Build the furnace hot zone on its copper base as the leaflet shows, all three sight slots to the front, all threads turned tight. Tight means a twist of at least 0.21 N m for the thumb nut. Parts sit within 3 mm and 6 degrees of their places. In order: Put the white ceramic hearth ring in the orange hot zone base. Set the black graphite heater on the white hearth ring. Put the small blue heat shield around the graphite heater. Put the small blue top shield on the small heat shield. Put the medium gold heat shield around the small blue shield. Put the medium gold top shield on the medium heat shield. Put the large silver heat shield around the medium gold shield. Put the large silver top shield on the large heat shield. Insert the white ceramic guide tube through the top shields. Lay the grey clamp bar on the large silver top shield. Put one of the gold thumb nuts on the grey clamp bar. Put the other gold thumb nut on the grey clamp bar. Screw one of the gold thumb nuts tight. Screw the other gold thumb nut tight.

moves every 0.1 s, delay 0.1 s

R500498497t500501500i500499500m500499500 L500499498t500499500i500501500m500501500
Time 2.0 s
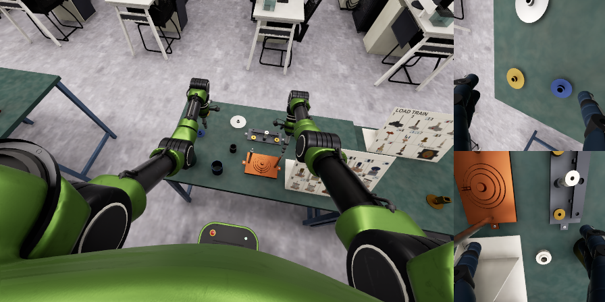C562 R577700376500600500515500599126t500425646i512574647m488574647e567613313 L471692413507588547487548413126t500575645i512426647m488426647e456629316 E509562

R501496500501503500500t500509500i500491500m500491500 L500497497501497499500t500491500i500509500m500509500
R503493504503508499500t500512500i500488500m500488500 L500495494501491497500t500488500i500512500m500512500
R507489510506514499500t500511499i500489499m500489499 L499491490502484495500t500489500i500511500m500511500
R511486514508520499500t500510499i500490499m500490499 L497488485502477493500t500489500i500511500m500511500
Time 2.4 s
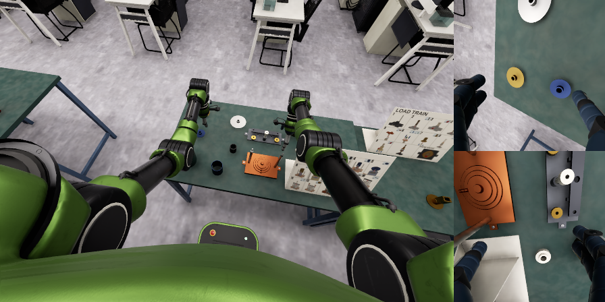C562 R578698378501600503522497597108t500437646i512562647m488562647e568614312 L471690412505587549495549413109t500564646i512438647m488438647e456631313 E509562

R516481518509526499500t500511500i500489500m500489500 L493484480502471492500t500489500i500511500m500511500
R521478520509532499500t500512500i500488500m500488500 L488481475502466491500t500489500i500511500m500511500
R525474520509537500500t500512500i500488500m500488500 L482479471501462490500t500489500i500511500m500511500
R528472518509539500500t500501500i500499500m500499500 L477478468500461490500t500490500i500510500m500510500
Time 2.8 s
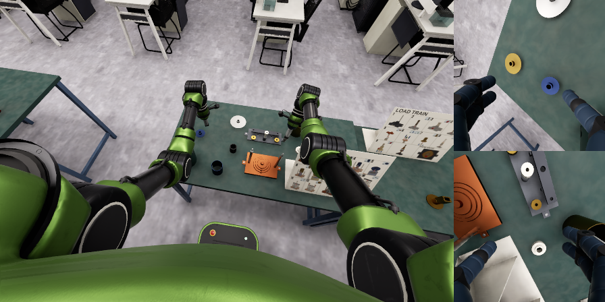C562 R583693385504599511549489586084t500449645i512550647m488550647e571615311 L468686406497586551527550418086t500552646i512449647m488449647e454636307 E509562

R529471513508540501500t500509500i500493500m500493500 L472478465499460490500i500505500m500505500
R531471508506540502500t500505500i500495500m500495500 L469477463499460491500t500498500i500502500m500502500
R531470502505540503500i500495500m500495500 L466478461498459492500t500495500i500504500m500504500
R532471497504540504500t500509500i500493500m500493500 L464478460497459492500t500485498i500512499m500512499
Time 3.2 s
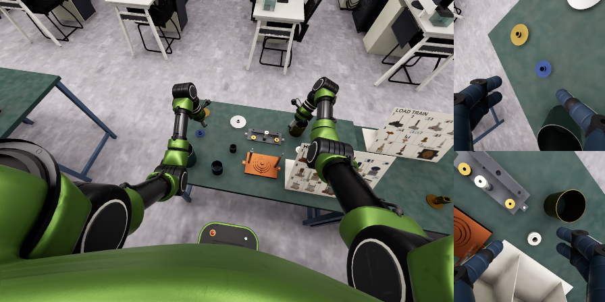C562 R594682390510598516586483549069t500457645i512543647m488543647e578618307 L457677393482588545570543443070t500544646i512457647m488457647e449644294 E509562

R532471490502541504500t500501500i500499500m500499500 L464479459497459492500t500495499i500504499m500504499
R531472484501541505500t500499500i500501500m500501500 L464479459497460492500t500504500i500498500m500498500
R530473478500540505500t500496500 L464480458497460492500
R529475472500540506500 L464480458497459491500
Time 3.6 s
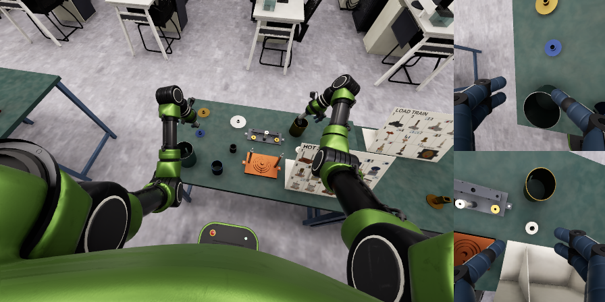C562 R605673386512599512599488504066t500458646i512541647m488541647e583624300 L445670379473591531592534481064t500541645i512460647m488460647e446648286 E509562

R527476465499540506500 L466481459497459491500
R524477458498540506500 L467481459497459491500
R521479452498540506500 L469482460498460491500
R518481447498540506500 L470482461498460491500
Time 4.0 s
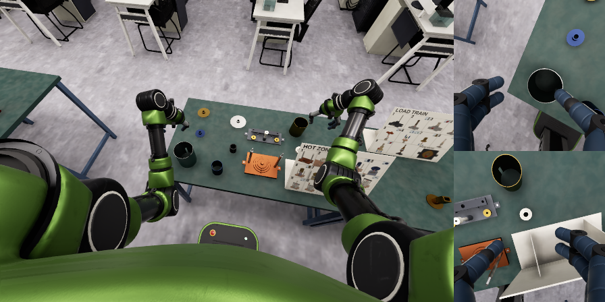C562 R613666376509599507593494464068t500457646i512542647m488542647e585629293 L435665367472594516595525520067t500543646i512459647m488459647e444650280 E509562

R514482441498540506500 L472483463499460491500
R510484437497540506500 L474483464499460490500
R505485434497539505500 L476483466500460490500
R501486433498538504500 L477483468500460489500
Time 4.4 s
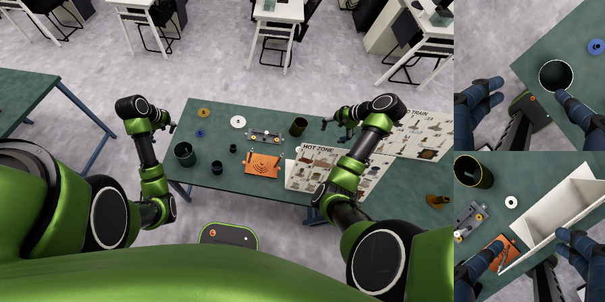C562 R618660356504600501567498426068t500457646i512542647m488542647e584639279 L426659355478598503578515561067t500543646i512459647m488459647e442651274 E509562

R497487432498537503500 L478483471501461489500
R494487433499536502500 L479484474502462489500
R491487434499534501500 L481486478503466491500
R490487437500533501500 L484488482503471492500
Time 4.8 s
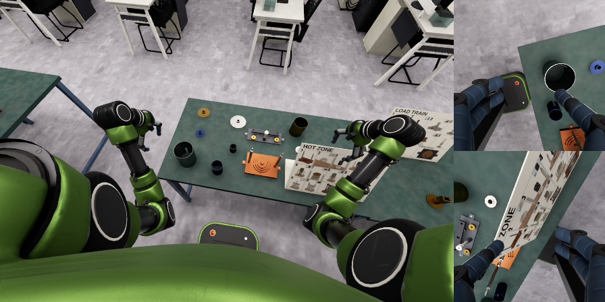C562 R617656334501600500530499404068t500457646i512542647m488542647e578647264 L419654345491600498544506590067t500543646i512459647m488459647e441652269 E509562

R489488443500529501500 L488490486502477494500
R489489452500525500500 L491493490502483495500
R491491462499519500500 L494495494501489497500
R493493472499514500500
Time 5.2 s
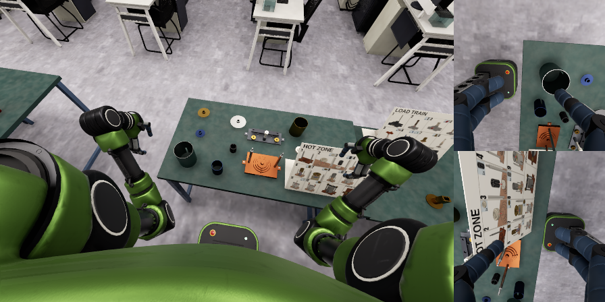C562 R614651315500600501494500400068t500457646i512542647m488542647e568652250 L415651341500600500518500598067t500543646i512459647m488459647e440653267 E509562

R495496482500509500500
hold
hold
hold
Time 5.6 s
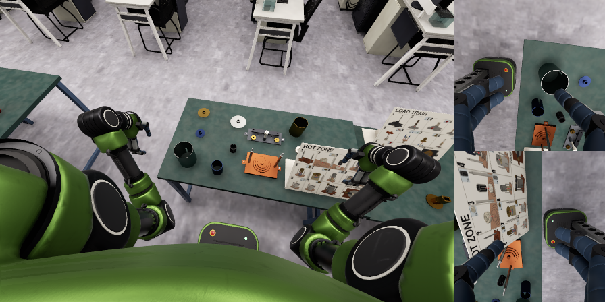C562 R612650310500600501486501401068t500457646i512542647m488542647e566653247 L415650341500600500516500599067t500543646i512459647m488459647e440653267 E509562

hold
hold
R500499498
L499499498
hold
R500499498
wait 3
B502497500
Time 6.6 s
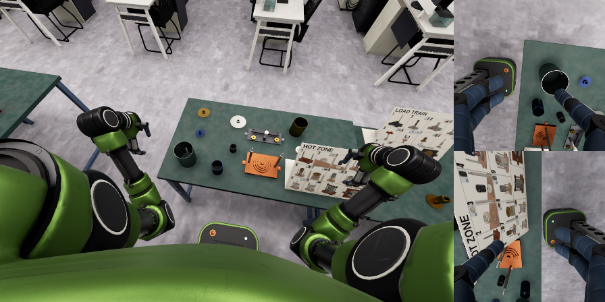C562 R612650310500600500486500401068t500457646i512542647m488542647e566653247 L415650341500600500517500599067t500543646i512459647m488459647e440653267 E509562

B506489499
B512479497
B518468496
B524459495
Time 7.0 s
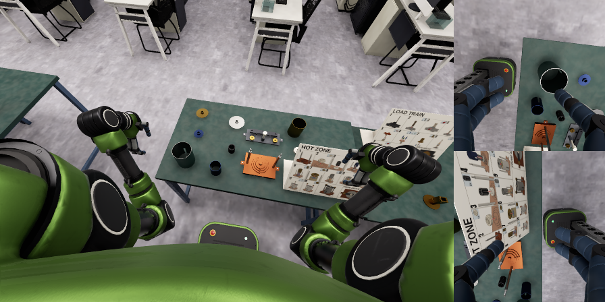C562 R614649311501600501486501401068t500457646i512542647m488542647e571653249 L416650341501600500517500599067t500543646i512459647m488459647e446653269 E509562

B528452494
B531447493
B532444493
B532444493
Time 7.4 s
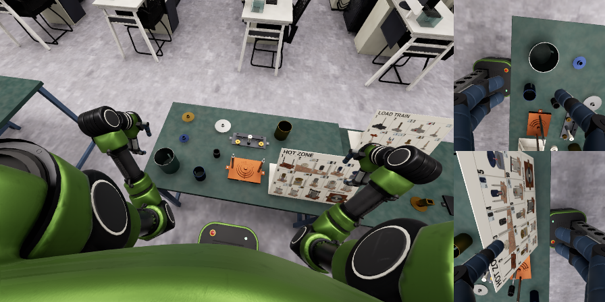C562 R613650310500600500486500401068t500457646i512542647m488542647e566653247 L415650341500600500517500599067t500543646i512459647m488459647e440653267 E509562

B531447493
B529450494
R498499498 B525456495
L498500498 B521463496
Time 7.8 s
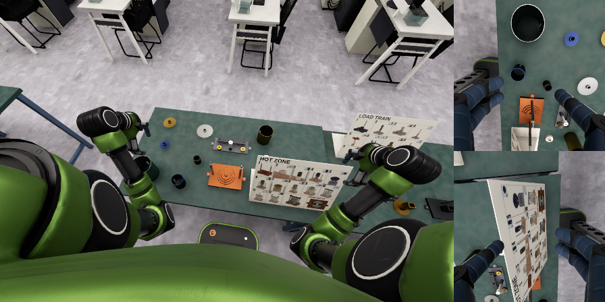C562 R612650310500600500486500401068t500457646i512542647m488542647e567653247 L414650340500600499517501599067t500543646i512459647m488459647e442653267 E509562

B516473496
B510483497
hold
hold
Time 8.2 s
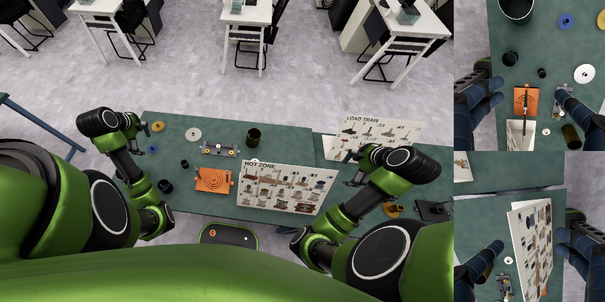C562 R611651309499600500486500401068t500457646i512542647m488542647e563653246 L413650340500600499516501599067t500543646i512459647m488459647e438653266 E509562

hold
hold
hold
hold
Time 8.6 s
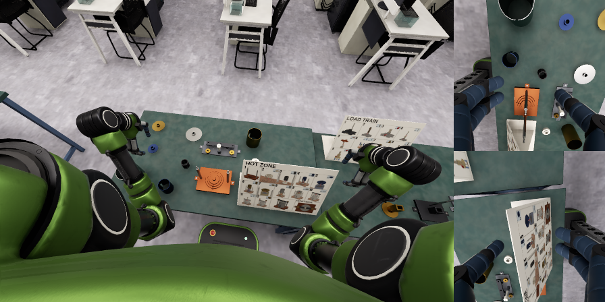C562 R613650310500600501486501401068t500457646i512542647m488542647e567653248 L415650341500600500517500599067t500543646i512459647m488459647e442653267 E509562

hold
hold
hold
hold
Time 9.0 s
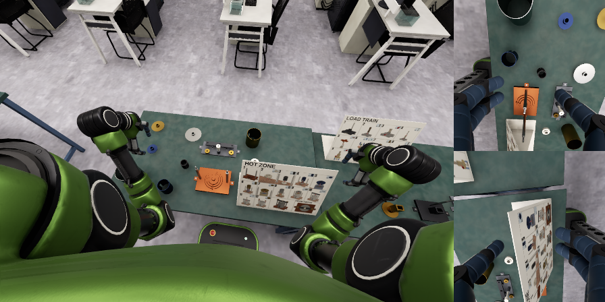C562 R612650310500600500486500401068t500457646i512542647m488542647e565653247 L415650340500600499517501599067t500543646i512459647m488459647e440653266 E509562

hold
hold
hold
E498501
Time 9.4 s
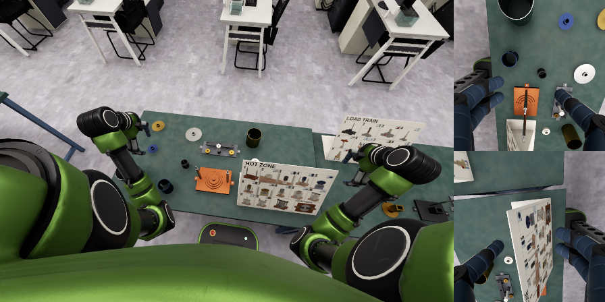C562 R612650310500600500486500401068t500457646i512542647m488542647e566653247 L415650341500600500517500599067t500543646i512459647m488459647e441653267 E509562

E485507
E468515
E461518
E470513
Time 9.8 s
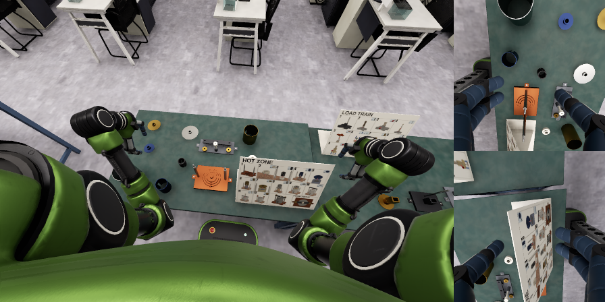C564 R606650319500600500494500400068t500457646i512542647m488542647e564652253 L407650334500600500509500600067t500543646i512459647m488459647e438652263 E505564

hold
hold
hold
hold
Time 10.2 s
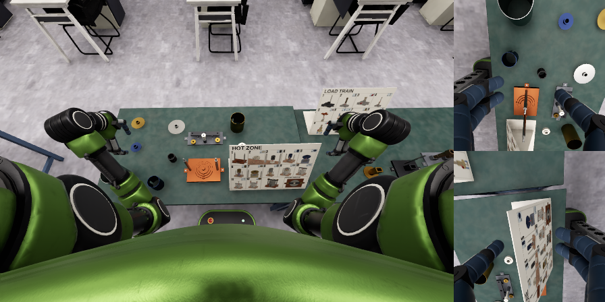C566 R599649328500600500502500400068t500457646i512542647m488542647e563652258 L399649327500600500501500600067t500543646i512459647m488459647e436652258 E500566

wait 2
R494502505500496500500
R488505512500491500500
R479509521500484500500
R473513528500478500500
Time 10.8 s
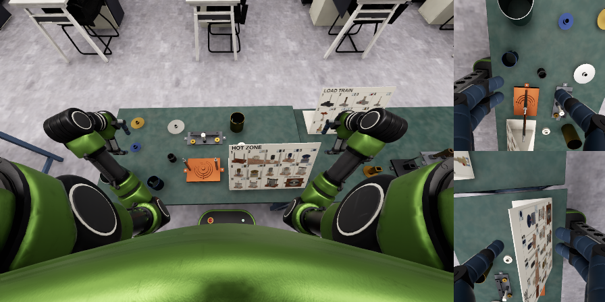C566 R597650330500600500506500400068t500457646i512542647m488542647e563652259 L399649327500600500501500600067t500543646i512459647m488459647e436652258 E500566

R465517534500471500500
R460520538500466500500
R456523539500462500500
R454525539501459501500
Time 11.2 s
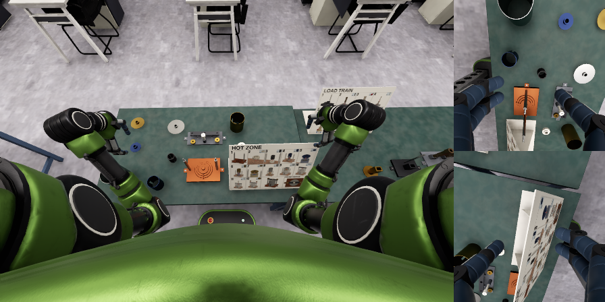C566 R587655340500600499536499407068t500457646i512542647m488542647e562651263 L399649327500600500501500600067t500543646i512459647m488459647e436652258 E500566

R452528536501457501500
R452529534501457501500
R451531530501457501500
R451533526501456501500
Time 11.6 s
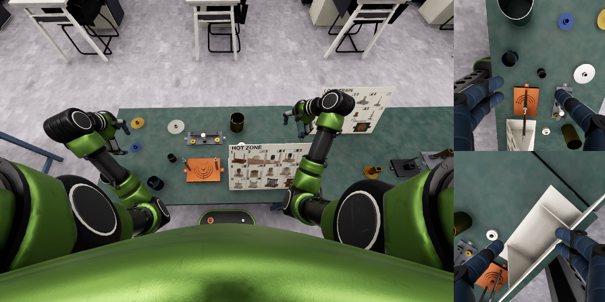C566 R569666355501600499579499439068t500457646i512542647m488542647e561649271 L399649327500600500501500600067t500543646i512459647m488459647e436652258 E500566

R451536521501456501500
R451538518500456501500
R451541513500457501500
R450542508500458501500
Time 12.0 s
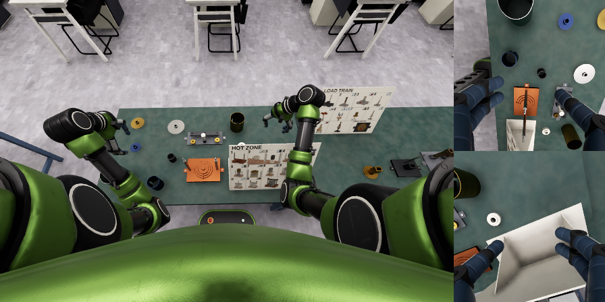C566 R555676361501600500598499479068t500457646i512542647m488542647e559648277 L399649327500600500501500600067t500543646i512459647m488459647e436652258 E500566

R451544505501459501500
R452545503500461501500
R454547502500463501500
R457549501500465501500
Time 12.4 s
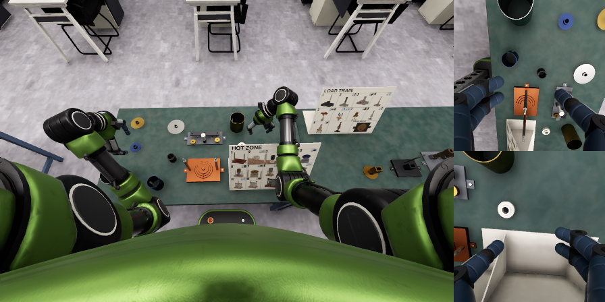C566 R536693364501600500595500532068t500457646i512542647m488542647e554645285 L399649327500600500501500600067t500543646i512459647m488459647e436652258 E500566

R463552501501469501500
R470552501501474501500
R480549500501482500500
R489543499500489500500
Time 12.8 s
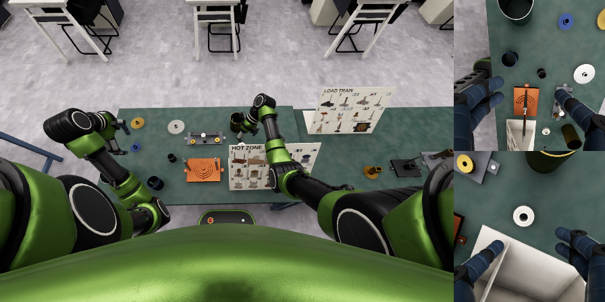C566 R524711365500600500578500563068t500457646i512542647m488542647e549641292 L399649327500600500501500600067t500543646i512459647m488459647e436652258 E500566

R496535498
R500526499
R501515498501499500500
R501506499
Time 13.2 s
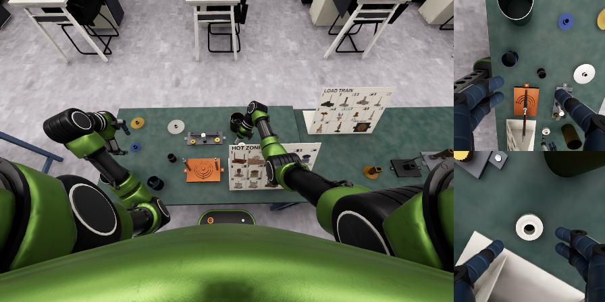C566 R522723365500600499573500568068t500457646i512542647m488542647e547638297 L399649327500600500501500600067t500543646i512459647m488459647e436652258 E500566

hold
hold
hold
R500507499
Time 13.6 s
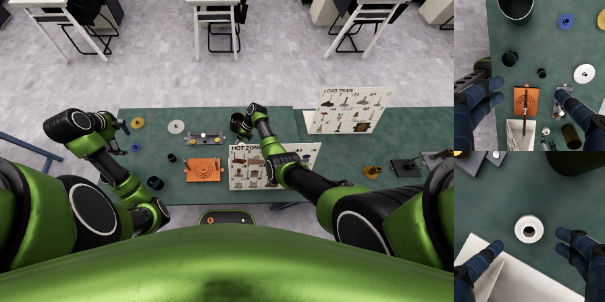C566 R522724365500600500573500569068t500457646i512542647m488542647e547638297 L399649327500600500501500600067t500543646i512459647m488459647e436652258 E500566

R499515499500500501500
R499523498
R499526498
R500524499
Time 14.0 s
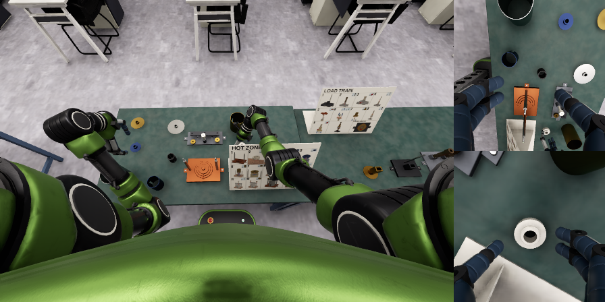C566 R522731365500600500573500569068t500457646i512542647m488542647e547635301 L399649327500600500501500600067t500543646i512459647m488459647e436652258 E500566

R500519498
hold
R500504498
hold
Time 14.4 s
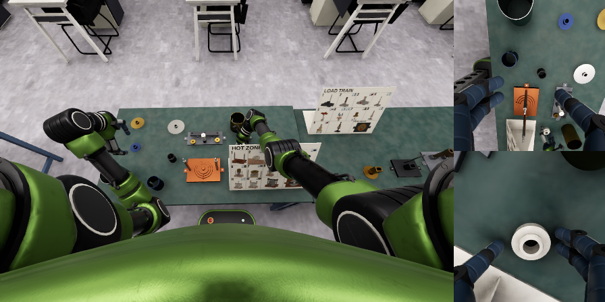C566 R522736364500600500573500569068t500457646i512542647m488542647e546632306 L399649327500600500501500600067t500543646i512459647m488459647e436652258 E500566

Rt500504500i500496500m500496500
Rt500512500i500488500m500488500
R501499499t500512500i500488500m500488500
Rt500512500i500488500m500488500
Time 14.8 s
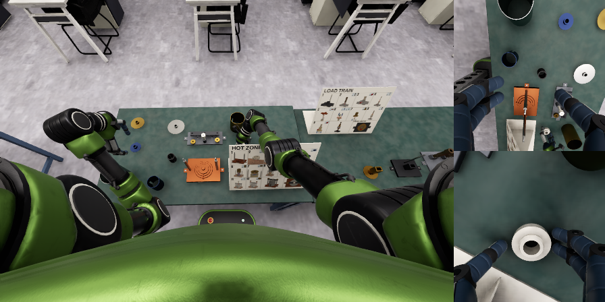C566 R521736365500600500573500569054t500464646i512535647m488535647e546631306 L399649327500600500501500600067t500543646i512459647m488459647e436652258 E500566

Rt500501500i500499500m500499500
Rt500504498i500498499m500497499
Rt500509497i500495498m500494498
hold
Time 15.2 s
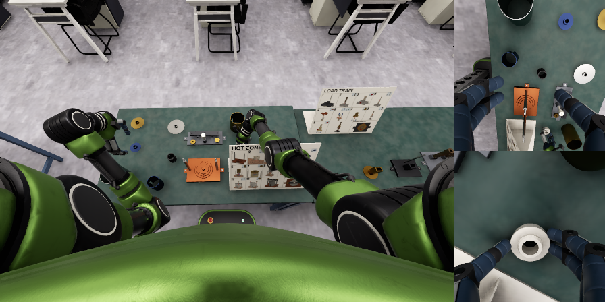C566 R522736365500600500573500569046t500468645i512531647m488532647e546631306 L399649327500600500501500600067t500543646i512459647m488459647e436652258 E500566

Rt500511498i500492499m500491499
Rm500490498
hold
hold
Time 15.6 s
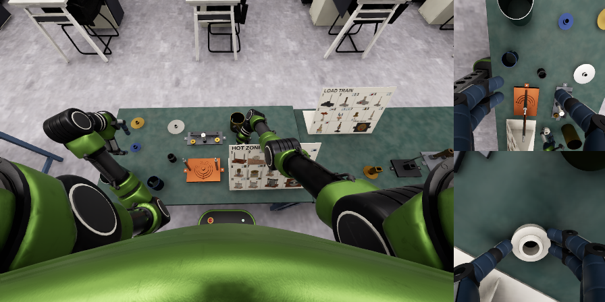C566 R522736365500600500573500569045t500469645i512531647m488532647e546631306 L399649327500600500501500600067t500543646i512459647m488459647e436652258 E500566

hold
hold
R501498498
hold
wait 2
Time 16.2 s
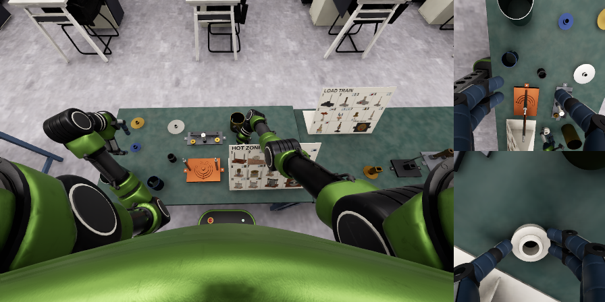C566 R522736365500600500573500569045t500469645i512531647m488531646e546632306 L399649327500600500501500600067t500543646i512459647m488459647e436652258 E500566

R499490499 L504508501500501500500t500496500i500504500m500504500
R497482498 L507518504500503500500i500503500m500503500
R491477496500499500500 L512531507500505500500t500488498i500509499m500509499
R484477494500498500500 L515541510501506500500t500497500i500502500m500502500
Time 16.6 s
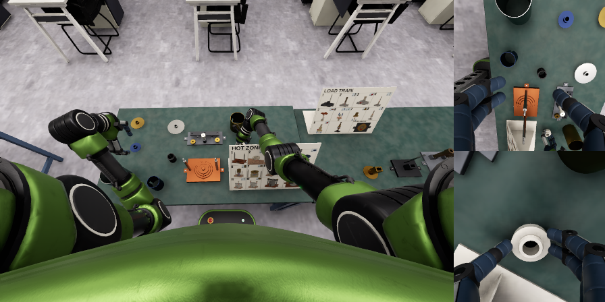C566 R521732364500600500573500569045t500469645i512531647m488531646e546635301 L401654328500600499504501600058t500537645i512463646m488463646e439652255 E500566

R474479493500497500500 L518550513501507500500t500489498i500510499m500510499
R465481492500496500500 L520557516501508500500t500504501i500498501m500498501
R456484491500494500500 L522562517501509500500m500497500
R448486490500494500500 L523564518501509500500i500496500
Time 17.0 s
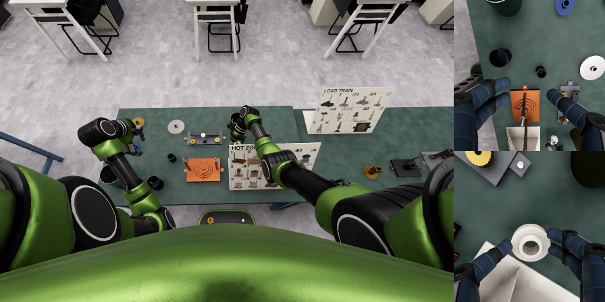C566 R510725362500600500569500572045t500469645i512531647m488531646e542637297 L407672334500600499513501599054t500536645i512465647m488465647e443653248 E500566

R442488488500494500500 L522564517501509500500m500498500
R437489486500494501500 L522564517501509500500
R436490481500494501500 L521563516501508500500i500499500
R437490476500494501500 L520562515501507500500
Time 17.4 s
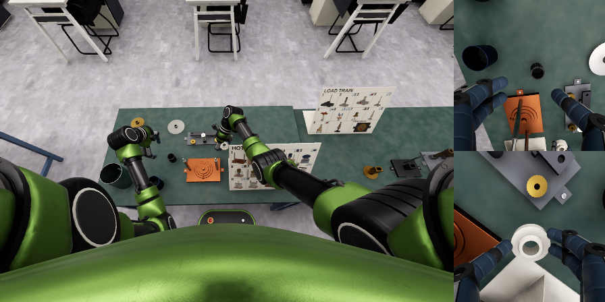C566 R489722358500600500564500577045t500469645i512531647m488531646e533635297 L414694340500600499523501597058t500538646i512464646m488463647e445653245 E500566

R441491468500494500500 L516556511501506500500
R447492460500494500500 L512548508
R460495450500494501500 L508537505501503500500
R473497444500495501500 L505527502
